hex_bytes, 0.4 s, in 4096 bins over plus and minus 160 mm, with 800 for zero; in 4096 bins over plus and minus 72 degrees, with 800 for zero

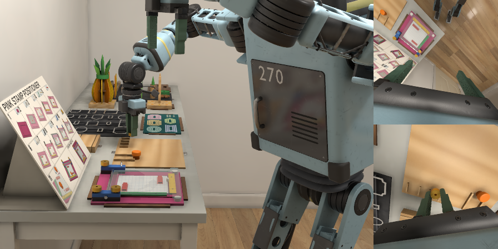R -176 447 1605, 1 100 0, 58 0 -82, 22. L -44 97 1072, 0 100 0, 55 0 -84, 110. Base. Camera 1325, 1 25 97, 100 -4 0

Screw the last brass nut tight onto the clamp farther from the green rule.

644A3A77C80C8032F8D91800800800800800800000800800800
